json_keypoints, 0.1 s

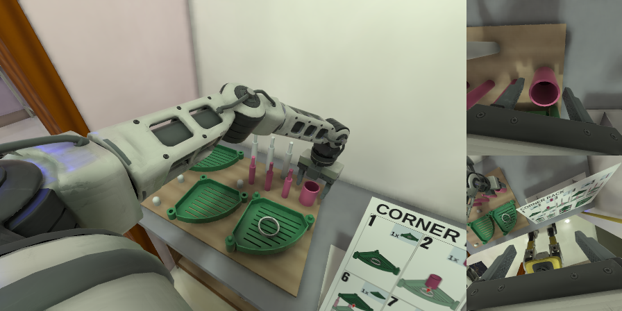R 389 -106 507, 0 0 -100, 0 -100 0, 110. L 583 128 76, 0 0 -100, -7 -100 0, 72. Base. Head 40 39. Camera 105 55 551, 59 50 -63, 64 -76 0
{"right": {"points": [389.1, -106.3, 627.1, 389.2, -41.2, 507.2, 389.1, -171.2, 507.1]}, "left": {"points": [583.5, 128.1, 196.1, 579.9, 81.9, 76.2, 586.7, 173.7, 75.9]}, "base": [0.0, 0.0, 0.000], "head": [0.700, 0.688]}

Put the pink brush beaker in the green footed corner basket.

{"right": {"points": [389.2, -106.4, 627.0, 389.3, -41.3, 507.1, 389.2, -171.3, 507.0]}, "left": {"points": [583.1, 128.4, 196.2, 579.9, 81.9, 76.5, 586.7, 173.6, 75.9]}, "base": [-0.1, 0.0, 0.000]}
